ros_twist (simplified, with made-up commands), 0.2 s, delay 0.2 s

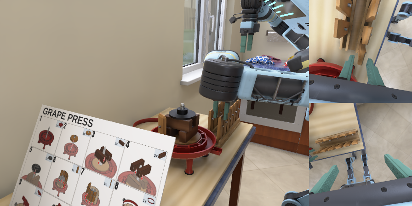R 412 -130 1175, 0 0 -100, 0 -100 0, 110. L 414 162 930, -1 0 -100, -100 -1 1, 30. Base. Camera 149 1008 1264, 55 -78 -31, -82 -57 -1

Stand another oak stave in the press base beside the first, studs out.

right_twist: {linear: {x: 0.000, y: 0.000, z: 0.000}, angular: {x: 0.00, y: 0.00, z: 0.00}}
right_gripper: {position: 0.110}
left_twist: {linear: {x: 0.001, y: 0.000, z: -0.007}, angular: {x: 0.00, y: 0.00, z: 0.00}}
left_gripper: {position: 0.000}
cmd_vel: {linear: {x: 0.000, y: 0.000}, angular: {z: 0.00}}
